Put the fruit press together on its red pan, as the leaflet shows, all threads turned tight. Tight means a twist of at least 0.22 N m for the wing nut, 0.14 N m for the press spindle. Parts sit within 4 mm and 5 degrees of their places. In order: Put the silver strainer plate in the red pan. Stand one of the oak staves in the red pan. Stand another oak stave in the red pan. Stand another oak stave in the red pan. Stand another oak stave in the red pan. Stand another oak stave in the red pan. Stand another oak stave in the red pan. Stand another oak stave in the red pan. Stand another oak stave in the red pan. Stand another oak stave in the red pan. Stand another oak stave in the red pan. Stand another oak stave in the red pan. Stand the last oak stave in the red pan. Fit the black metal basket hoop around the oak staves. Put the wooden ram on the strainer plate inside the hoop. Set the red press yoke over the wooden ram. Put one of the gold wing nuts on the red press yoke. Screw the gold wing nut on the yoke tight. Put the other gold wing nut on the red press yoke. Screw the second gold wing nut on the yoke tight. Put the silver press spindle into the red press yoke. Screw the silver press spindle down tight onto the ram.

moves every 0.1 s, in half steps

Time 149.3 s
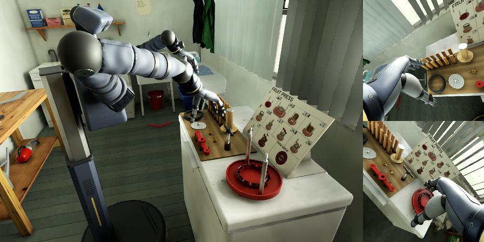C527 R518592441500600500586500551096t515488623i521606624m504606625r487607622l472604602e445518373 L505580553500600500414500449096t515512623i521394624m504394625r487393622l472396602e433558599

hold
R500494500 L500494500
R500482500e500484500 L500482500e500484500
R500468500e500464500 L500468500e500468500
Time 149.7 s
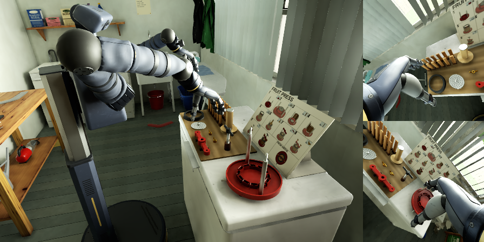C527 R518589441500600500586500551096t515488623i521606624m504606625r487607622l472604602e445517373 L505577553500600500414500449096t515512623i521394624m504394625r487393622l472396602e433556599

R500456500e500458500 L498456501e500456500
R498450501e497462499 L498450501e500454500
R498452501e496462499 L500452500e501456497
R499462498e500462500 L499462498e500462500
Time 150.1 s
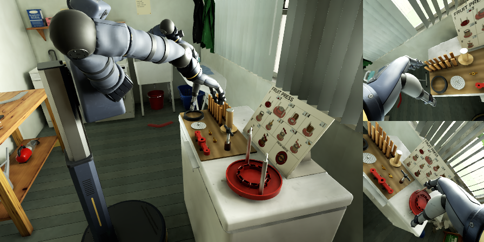C527 R518579441500600500586500551096t515488623i521606624m504606625r487607622l472604602e444508373 L505567553500600500414500449096t515512623i521394624m504394625r487393622l472396602e433546599

R500464500e502460499 L500464500e500462500
R500460500e500458500 L500462500e500460500
R500458500e500458500 L500460500e500458500
R500462500e502458499 L498462501e500460500
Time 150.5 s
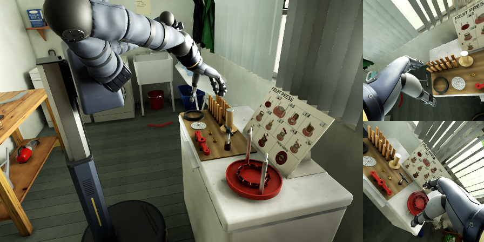C527 R518570441500600500586500551096t515488623i521606624m504606625r487607622l472604602e444499373 L505558553500600500414500449096t515512623i521394624m504394625r487393622l472396602e433537599

R500472500e505458502 L498472501e499466503
R500488500e505474502 L500488500
hold
hold
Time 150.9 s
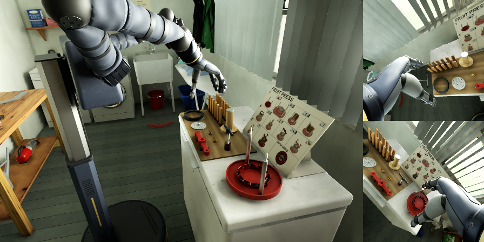C527 R518568441500600500586500551096t515488623i521606624m504606625r487607622l472604602e445493373 L505556553500600500414500449096t515512623i521394624m504394625r487393622l472396602e433533599

hold
hold
hold
B500500497
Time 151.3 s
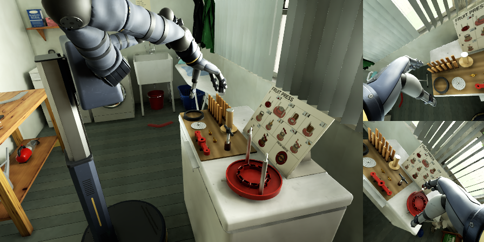C527 R518568441500600500586500551096t515488623i521606624m504606625r487607622l472604602e445493373 L505556553500600500414500449096t515512623i521394624m504394625r487393622l472396602e433533599

B500500492
B500500484
B500500477
R499500496 B500500471
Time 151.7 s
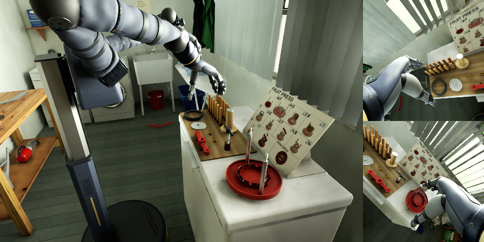C527 R516568434500600500588500547096t515488623i521606624m504606625r487607622l472604602e440493371 L509556547500600500412500453096t515512623i521394624m504394625r487393622l472396602e438533597

B500500466
L499498498 B500500460
B500500455
B500500449
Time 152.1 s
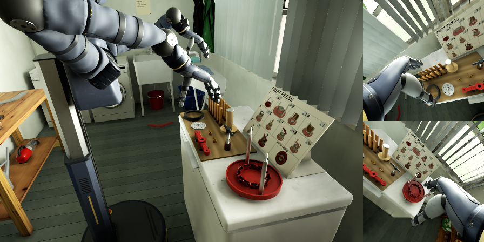C527 R510568421500600500593500537096t515488623i521606624m504606625r487607622l472604602e427493366 L515556534500600500407500463096t515512623i521394624m504394625r487393622l472396602e452533591

L501500497 B500500444
B500500439
B500500435
R497498499 B500500432
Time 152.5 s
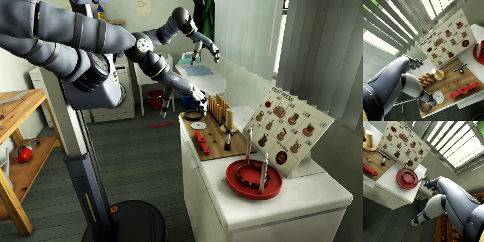C527 R495568397500600500599500516096t515488623i521606624m504606625r487607622l472604602e405493362 L524556506500600500401500484096t515512623i521394624m504394625r487393622l472396602e472533578

B500500428
B500500425
B500500422
B500500421
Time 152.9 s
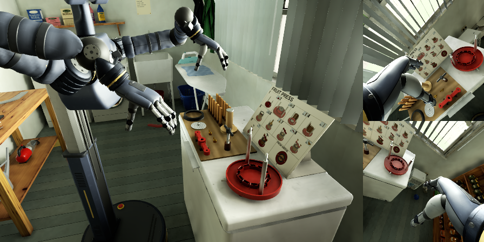C527 R476567378500600500600500496096t515488623i521606624m504606625r487607622l472604602e377494362 L527556479500600500400500504096t515512623i521394624m504394625r487393622l472396602e492533557

B500500419
R497500499 B500500418
R498500501 L498498501 B500500417
B500500417
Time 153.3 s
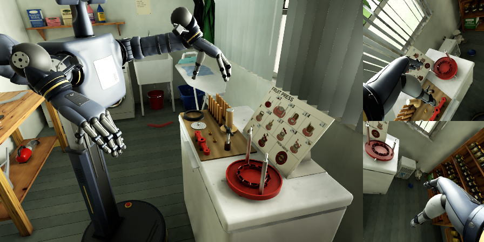C527 R444568359500600500595500468096t515488623i521606624m504606625r487607622l472604602e348494370 L522556441500600500405500532096t515512623i521394624m504394625r487393622l472396602e509533530

B500500417
B500500418
B500500420
B500500422
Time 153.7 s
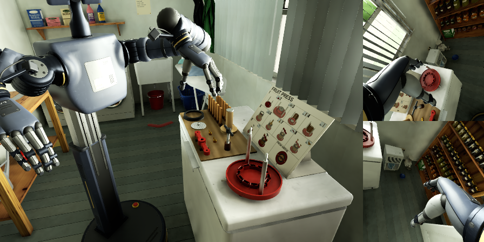C527 R416568351500600500585500448096t515488623i521606624m504606625r487607622l472604602e323494385 L510556414500600500415500552096t515512623i521394624m504394625r487393622l472396602e518533499

B500500425
B500500428
B500500432
B500500436
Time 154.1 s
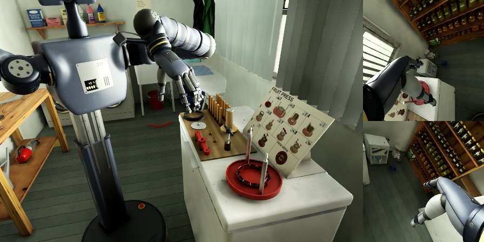C527 R384568349500600500570500428096t515488623i521606624m504606625r487607622l472604602e303494403 L490556387500600500431500572096t515512623i521394624m504394625r487393622l472396602e519533470

B500500440
B500500444
B500500449
B500500455
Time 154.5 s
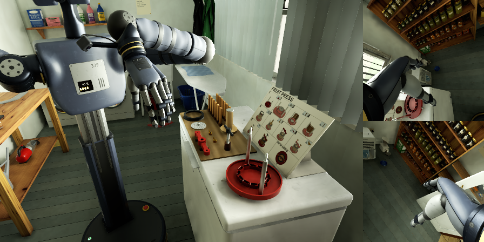C527 R362568352500600500556500417096t515488623i521606624m504606625r487607622l472604602e291494420 L473556372500600500444500583096t515512623i521394624m504394625r487393622l472396602e515533449

R502500499 L503500501 B500500461
B500500467
B500500473
R503498501 B500500479
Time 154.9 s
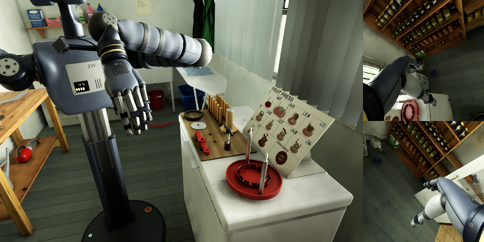C527 R350568356500600500548500412096t515488623i521606624m504606625r487607622l472604602e286494431 L463556365500600500452500588096t515512623i521394624m504394625r487393622l472396602e512533436

L501500502 B500500485
R503500501 L503500503 B500500491
B502500497
B511500500
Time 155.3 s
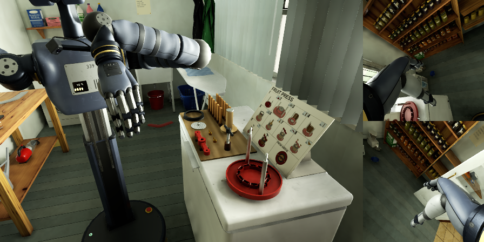C527 R347567357500600500546500411096t515488623i521606624m504606625r487607622l472604602e284493434 L461555363500600500454500589096t515512623i521394624m504394625r487393622l472396602e511533432

B525500501
B538500501
R507504485 B548500501
B556500501
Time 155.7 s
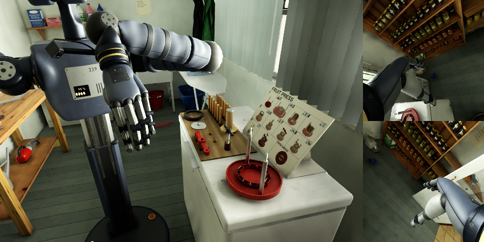C527 R356567340500600500546500411096t515488623i521606624m504606625r487607622l472604602e292493420 L469556347500600500454500589096t515512623i521394624m504394625r487393622l472396602e518533419

B559500501
B556500501
B550500501
B542500501
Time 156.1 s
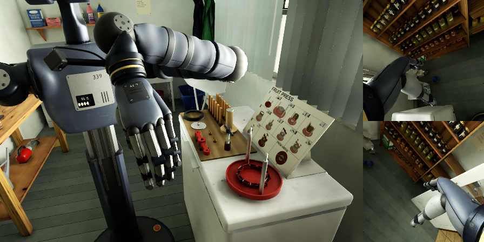C527 R368568318500600500547500412096t515488623i521606624m504606625r487607622l472604602e303493398 L481556325500600500454500589096t515512623i521394624m504394625r487393622l472396602e529533397

B530500501
B516500500
B505500503
B500500511
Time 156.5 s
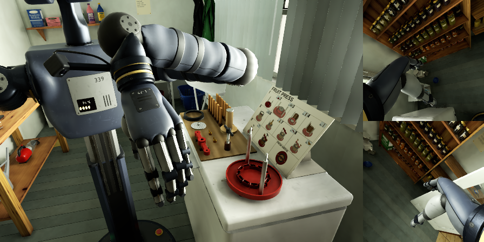C527 R372568312500600500547500412096t515488623i521606624m504606625r487607622l472604602e307493389 L485556320500600500453499588096t515512623i521394624m504394625r487393622l472396602e534533390

B499500523
B499500535
R508502493 B500500546
L509504495 B500500555
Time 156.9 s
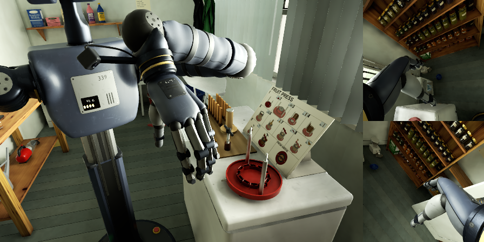C527 R386568308500600500557500418096t515488623i521606624m504606625r487607622l472604602e312493379 L497556330500600500443500582096t515512623i521394624m504394625r487393622l472396602e537533402

B500500562
R499498504 L500498506 B500500568
B500500573
B500500575
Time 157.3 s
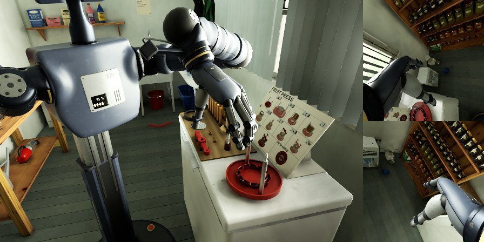C527 R411568305500600500571500430096t515488623i521606624m504606625r487607622l472604602e327493358 L516556347500600500429500570096t515512623i521394624m504394625r487393622l472396602e542533428

B500500576
R502500499 B500500574
B500500571
B500500566
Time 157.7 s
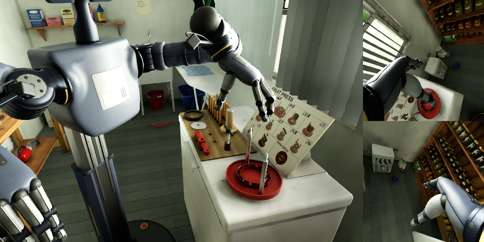C527 R444568308500600500587500450096t515488623i521606624m504606625r487607622l472604602e347493340 L535556375500600500413500550096t515512623i521394624m504394625r487393622l472396602e540533457

B500500559
B500500550
B500500540
L499500496 B500500529
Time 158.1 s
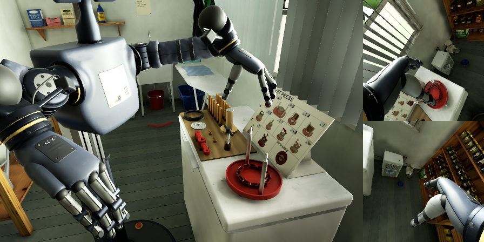C527 R462567314500600500593500464096t515488623i521606624m504606625r487607622l472604602e363493330 L543556393500600500407500537096t515512623i521394624m504394625r487393622l472396602e535533477

R497500497 B500500518
R495500498 L497500497
hold
hold
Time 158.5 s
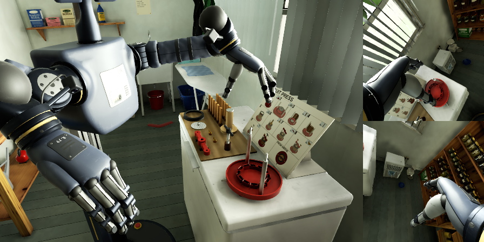C527 R464567315500600500594500466096t515488623i521606624m504606625r487607622l472604602e366493329 L543556396500600500406500535096t515512623i521394624m504394625r487393622l472396602e534533480

hold
hold
hold
hold
L500498500
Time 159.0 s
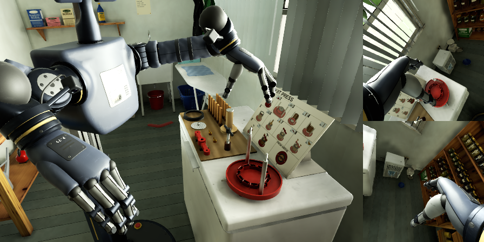C527 R464567315500600500594500465096t515488623i521606624m504606625r487607622l472604602e366493329 L543556396500600500406500535096t515512623i521394624m504394625r487393622l472396602e534533480

hold
hold
hold
Lr500503501
Li501500500m501500500r500525500l501510505
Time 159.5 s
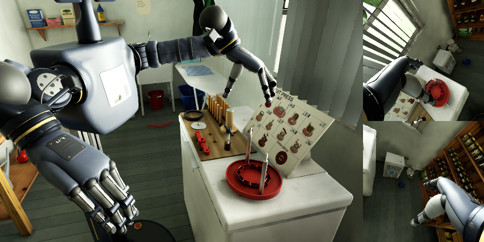C527 R464568315500600500594500465096t515488623i521606624m504606625r487607622l472604602e366493329 L543556395500600500406500535096t515512623i521394624m504394625r487395622l472396602e534533480

Li502500500m502500500r501555484l504540505
Lr502559458l507562484
Li502500500r502538446l506552457
Lr502513462l503525456
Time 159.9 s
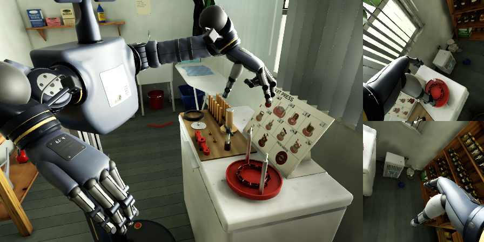C527 R464568314500600500594500465096t515488623i521606624m504606625r487607622l472604602e366493329 L543556395500600500406500535096t515512623i523395624m506394625r489460575l479462577e534533480

Ll500503475
Lr500500496l500500493
Lr500500498l501500498
L497502499499500503500l501500498
L493506492496500506500
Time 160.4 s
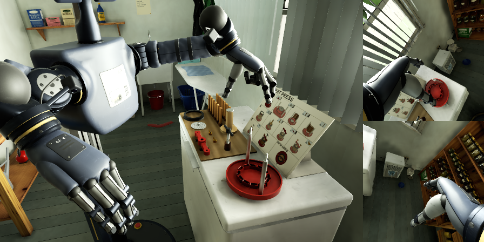C527 R464568315500600500594500465096t515488623i521606624m504606625r487607622l472604602e366493329 L543556395499600499406499535096t515512623i524395624m506394625r490460566l479462562e534533480

L484512484490500514500l500500498
L475518477486500522500e501516497
L468522469480498528500e501522497
L460522463476496536500l500499499e501528497
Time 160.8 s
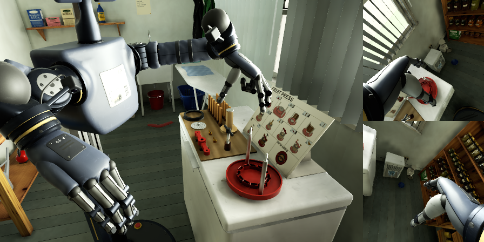C527 R464568315500600500594500465096t515488623i521606624m504606625r487607622l472604602e366494329 L538559390484598489407489535096t515512623i524395624m506394625r490460566l479462561e534537479

L450520458473494545500e502538493
L443514452470492555500e500548494
L438508449467488564500e498554494
L434498449465486571500e496554495
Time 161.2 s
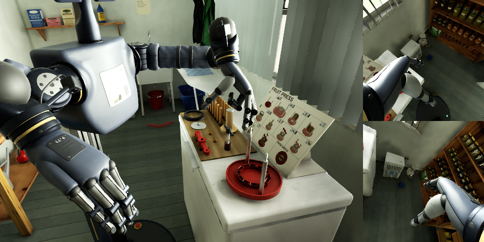C527 R464567314500600500594500465096t515488623i521606624m504606625r487607622l472604602e366493329 L524562378449579466415460535096t515512623i524395624m506394625r490460566l479461560e534547478

L434484449466482581500e494558494
L441466452468478591500e490566495
L454450457469474601500e486572496
L473436463471474613500e480578498
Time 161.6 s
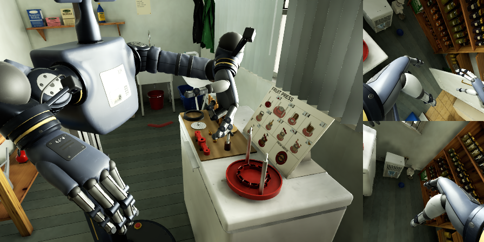C527 R464568315500600500594500465096t515488623i521606624m504606625r487607622l472604602e366494329 L510553366422520441452421538096t515512623i524395624m506394625r490460566l479461560e532561477

L498426475474474621500e475580502
L527420491476476629500e470582506
L556422510476478635500e464586512
L586428534476482635500e458586519
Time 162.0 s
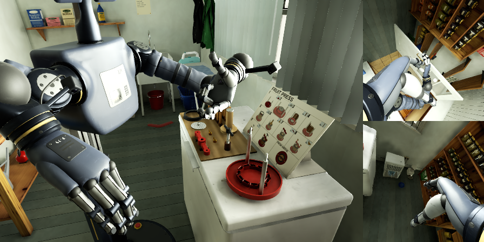C527 R464568314500600500594500465096t515488623i521606624m504606625r487607622l472604602e366494329 L516532363456441432528419552096t515512623i524395624m506394625r490460566l479461560e526578478

L610440562472486634500e450586526
L628458591467490632500e442586535
L634480621462494625500e435582545
L629500648460494617500e430576554
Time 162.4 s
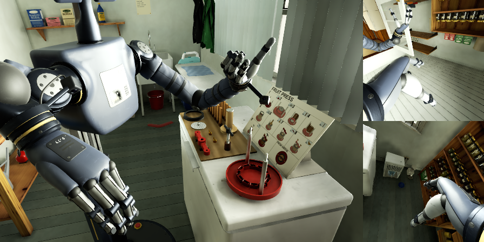C527 R464568314500600500594500465096t515488623i521606624m504606625r487607622l472604602e366493329 L542522379527420446572479567096t515512623i524395624m506394625r490460566l479461560e514596486

L616520666459494609500e423570560
L597538672458496601500e418560562
L577554670460498594500
L554566663462500587500
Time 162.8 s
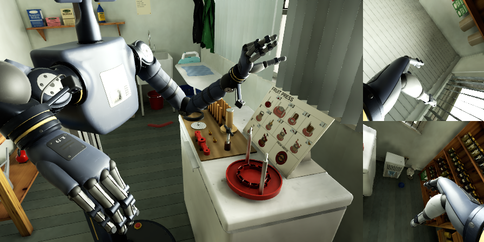C527 R464567315500600500594500465096t515488623i521606624m504606625r487607622l472604602e366493329 L571532421587462469549563560096t515512623i524395624m506394625r490460566l479461560e497608501

L533576653463500584500
L517582644466498581500e408524559
L505590638471496577500e407516555
L495596633479492575500e409510550
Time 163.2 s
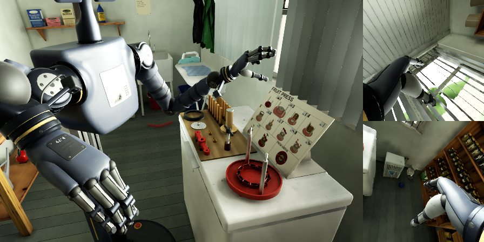C527 R464567315500600500594500465096t515488623i521606624m504606625r487607622l472604602e366493329 L576553453595513472499592539096t515512623i524395624m506394625r490460566l479461560e477613515

L488600631486486570500e415504542
L483602630491478566500e421500533
L476602633496474563500e427496527
L465598634497472560500e432494523
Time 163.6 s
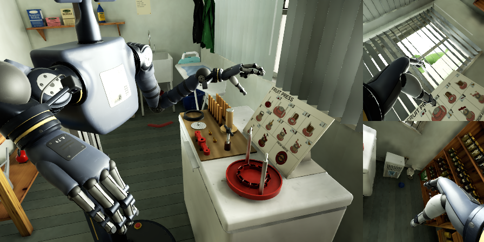C527 R464567315500600500594500465096t515488623i521606624m504606625r487607622l472604602e366494329 L572574479582553479453584529096t515512623i524395624m506394625r490460566l479461560e459613524

L454592632500472557500e435490520
L444584627501472552500e438488517
L432572618500472549500e443486517
L425560608501474546500e447484518
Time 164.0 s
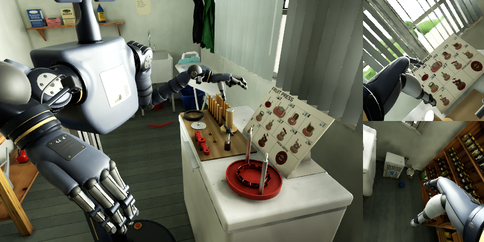C527 R464568315500600500594500465096t515488623i521606624m504606625r487607622l472604602e366494329 L558598511552585493416553511096t515512623i524395624m506394625r490460566l479461560e444610528

L422548599502476544500e453482516
L420538588501478540500e456480515
L423528577501480535500e460480514
L427520565500482532500e464480512
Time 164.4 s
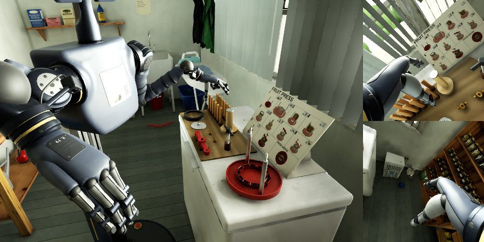C527 R464567315500600500594500465096t515488623i521606624m504606625r487607622l472604602e366493329 L539607530525597499403525495096t515512623i524395624m506394625r490460566l479461560e434606531

L432514555501484527500e468482513
L438510547501486523500e472484510
L446504540501488521500
L455502530499490517500
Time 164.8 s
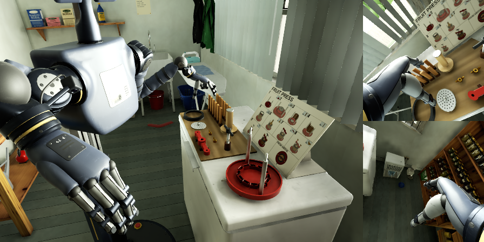C527 R464567315500600500594500465096t515488623i521606624m504606625r487607622l472604602e366494329 L524610541507600500401507485096t515512623i524395624m506394625r490460566l479461560e427602533

L467502522500492513500
L475500515501494508500
L486500509500498506500
L495500504
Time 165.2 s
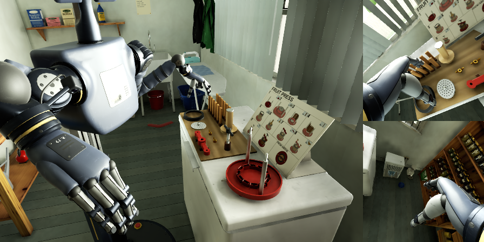C527 R464567315500600500594500465096t515488623i521606624m504606625r487607622l472604602e366493329 L518610545500600500402500480096t515512623i524395624m506394625r490460566l479461560e425600534

hold
hold
R513508506500492500500 L500518500t500494501i500510501m500507500
R527516512500484500500 L500540500t500488501i500515501m500512500
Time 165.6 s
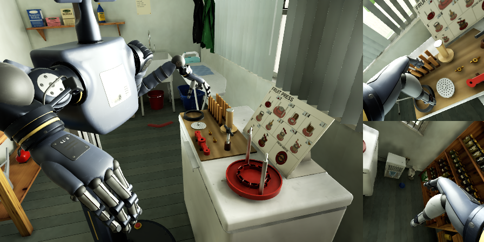C527 R466569316500600500595500469096t515488623i521606624m504606625r487607622l472604602e366494328 L517613545500600500402500480095t515509624i524401625m506398625r490460566l479461560e424600534

R544526517500476500500 L499562498t500488501i500514500m500512500
R556532521500468500500 L501580497502498499500t500487500i500511500m500512500
R561536524500464500500 L502590499t500488500i500512500m500512500
R562536526500464500500 L500592500t500487500i500513500m500512500
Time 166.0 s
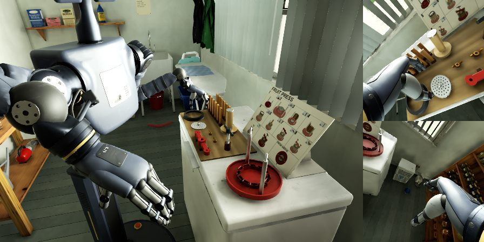C527 R478576320500600500600500494096t515488623i521606624m504606625r487607622l472604602e377502314 L518631545500600500402500480062t515493624i524418625m506414625r490460566l479461560e420605526

R558536527500466500500 L498590501t500487500i500512500m500512500
R553532524501468497500e557562449 L498580501t500489500i500512500m500512500
R540524518501476497500e541548465 L500560500t500490500i500505500m500512500
R527516512500484500500 L500540500t500492500i500505500m500505500
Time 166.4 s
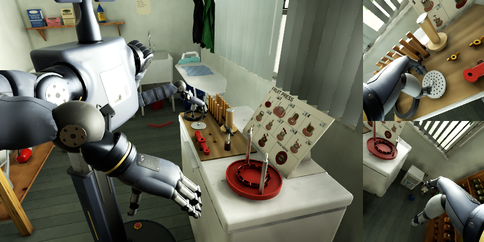C527 R488582325500600500599500514096t515488623i521606624m504606625r487607622l472604602e388515303 L517646545500600500402500480037t515480624i524430625m506427625r490460566l479461560e418608519

R513506506 L498518501t500498500m500505500
R503500503 L498504501t500497500
Lt500496499i499503499m500504499l500500499
Lt500498500i499500500m501501500l501500500
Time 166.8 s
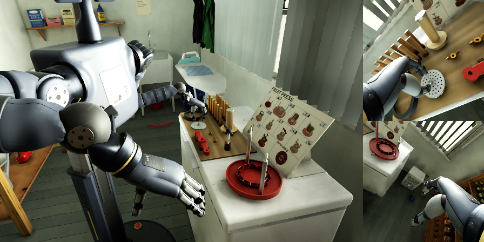C527 R489582326500600500599500517096t515488623i521606624m504606625r487607622l472604602e391516301 L517648545500600500402500480029t515476624i524432625m506432625r490460566l479461560e418608518

L500502500t500497500i500504500m501504500
L500518500t500497500m500504500
L500534500t500496500i501505500m500505500e496496501
L498536501t500496500i500505500m500505500e492488513
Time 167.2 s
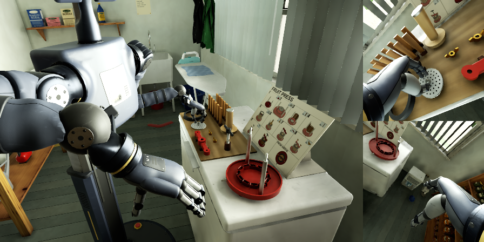C527 R490582326500600500599500517096t515488623i521606624m504606625r487607622l472604602e391516301 L517653545500600500402500480019t515471624i524437625m506437625r490460566l479461560e418608518

L499530503t500496500i500505500m500505500
L501518502499502498500t500496500i500505500m500505500
Lt500496500i500505500m500505500
L499500498500500500500t500496500i500505500m500505500
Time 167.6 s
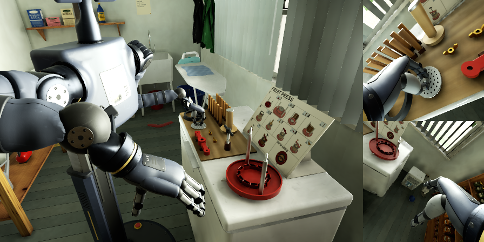C527 R490582326500600500599500517096t515488623i521606624m504606625r487607622l472604602e391516301 L517656545500600500402500480009t515467624i524443626m507443626r490460566l479461560e417607519

Lt500498500i500505500m500505500
Lt500501500i500506500m500500499
Lt500494498i499502499m500503498
Lt501485495i498504497m499506496r500500498l500500498
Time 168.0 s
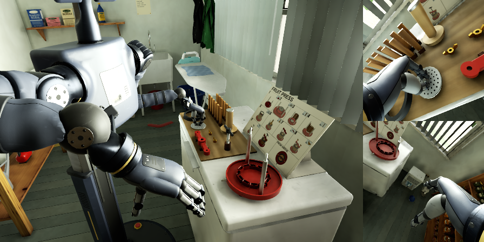C527 R489582326500600500599500517096t515488623i521606624m504606625r487607622l472604602e391516301 L517656545500600500402500480007t515467624i524447626m507444625r490460566l479461560e417607519

Lt502479493i498506496m499509496r500500497
Lt501484495i499505498m499508497l500500497
Lt501486496i499506498r500500497
L500494500r500500497l501500498
